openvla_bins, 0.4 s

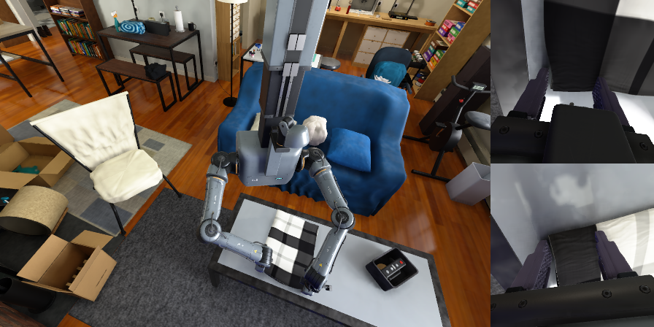R 93 584 1220, 2 55 84, 40 -77 50, 59. L 330 670 1159, 1 55 84, 40 -77 50, 61. Base. Camera 1310, 5 -67 -74

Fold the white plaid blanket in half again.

134 112 128 128 128 128 159 134 111 129 127 128 128 157 128 128 128
